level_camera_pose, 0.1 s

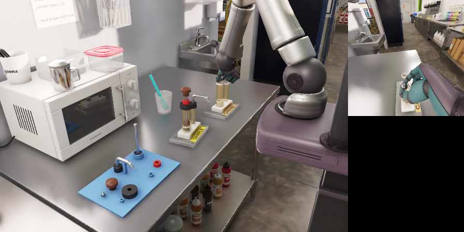R 201 482 1293, -36 76 53, 83 1 56, 8, tips 16 31 125, 15 64 126, 6 44 68, -10 41 61, -21 40 55. Base. Camera 660, -1 46 89, 100 3 0
R550620573464576553583501556008t500500500i500500500m500500500r500500500l500500500 B500500500

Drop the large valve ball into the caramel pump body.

R550621573464577553583501556000t500503499i500497499m500500501
